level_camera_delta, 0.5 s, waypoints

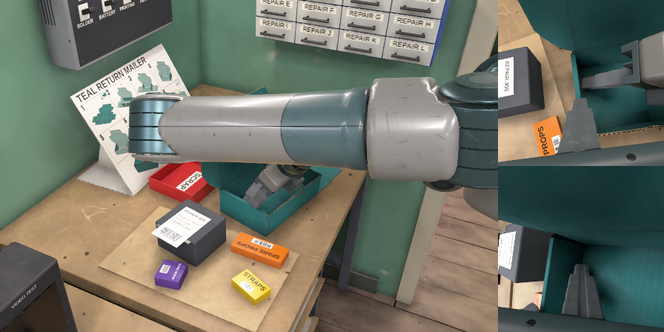R -4 770 951, -61 69 -39, 45 71 54, 0. L 29 707 897, -39 86 33, 64 0 77, 0. Base. Camera 794, 1 56 83, 100 -2 0

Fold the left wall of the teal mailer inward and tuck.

R532439541515501490500 L499492501498500498500 B500500500
